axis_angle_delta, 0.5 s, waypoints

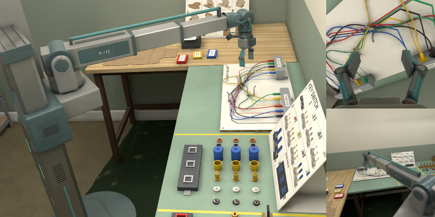R 897 -185 141, 2 -4 -100, 93 37 0, 79. Base. Camera -263 -1523 1005, 38 76 -53, 85 -51 -12

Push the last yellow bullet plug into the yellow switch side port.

position: -3.9 0.3 1.2; rotation: 0.07 0.03 -1.00 7.1; gripper: 9.6
base: 0.0 0.0 0.0
